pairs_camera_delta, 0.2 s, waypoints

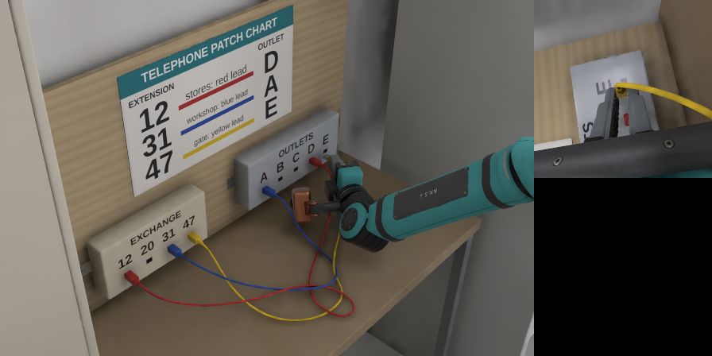R 150 -32 1538, -20 -57 80, 0 81 58, 12. Camera 955, 0 -81 -58

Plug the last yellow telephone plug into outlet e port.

position x=+8 y=-8 z=+12 rotation rx=+0.0 ry=+0.1 rz=+0.0 grip=-12
